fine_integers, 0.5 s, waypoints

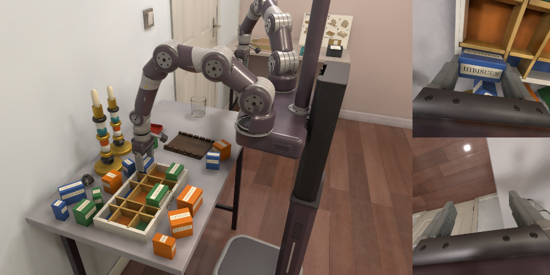R 353 -546 239, 0 0 -100, 0 100 0, 94. L 486 245 70, 1 0 -100, -9 100 0, 71. Base. Camera -157 1041 813, 36 -77 -53, -91 -42 1
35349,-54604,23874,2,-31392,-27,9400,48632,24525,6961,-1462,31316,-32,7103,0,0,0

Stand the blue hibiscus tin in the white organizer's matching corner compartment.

35337,-54607,23872,1,-31404,-14,9400,48638,24457,6992,-1457,31304,-28,8603,6,-8,-1
